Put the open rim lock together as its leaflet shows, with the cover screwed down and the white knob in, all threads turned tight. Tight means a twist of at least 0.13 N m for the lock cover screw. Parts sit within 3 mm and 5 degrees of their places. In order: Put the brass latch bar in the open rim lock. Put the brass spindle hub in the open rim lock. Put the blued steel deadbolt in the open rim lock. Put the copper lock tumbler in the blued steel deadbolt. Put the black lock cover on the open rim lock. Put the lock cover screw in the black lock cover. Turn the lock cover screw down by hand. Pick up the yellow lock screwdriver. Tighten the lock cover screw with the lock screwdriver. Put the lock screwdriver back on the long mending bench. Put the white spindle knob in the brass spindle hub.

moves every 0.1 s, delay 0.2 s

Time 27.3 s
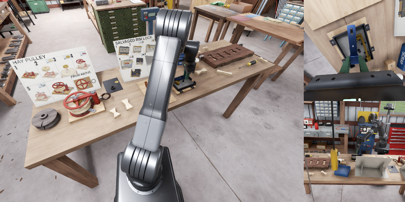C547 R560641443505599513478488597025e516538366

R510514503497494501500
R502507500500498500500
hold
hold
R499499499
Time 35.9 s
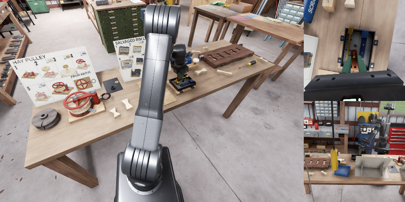C547 R551643443522595521559503420019e505532363

R510513498500506498500
R502508499
hold
hold
hold
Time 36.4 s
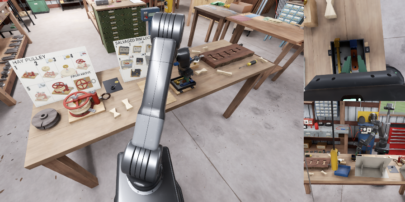C547 R561649442530594515544500410019e510538368

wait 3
R499503499
R500507499
R500510499
R499509499
R499509499
R499508498
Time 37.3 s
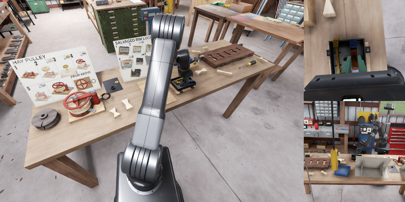C547 R561652442529594515545500411019e511540370

hold
R499500499
hold
hold
R500500500500501500510
R500500500500501500508
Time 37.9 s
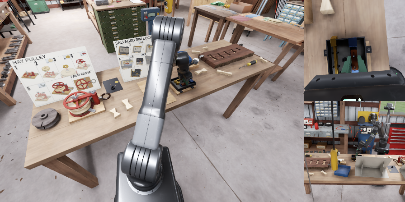C547 R561656442530594515545500411019e511541371

hold
hold
hold
R499499499
R499493498
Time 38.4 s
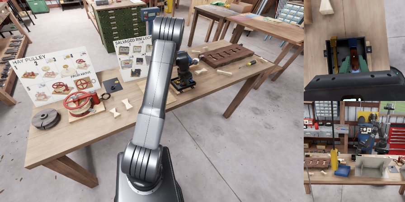C547 R561656442530594514544500410027e511542371

R499484499
R499473499
R499464499
R491461499501499501500
R477465499502499503500
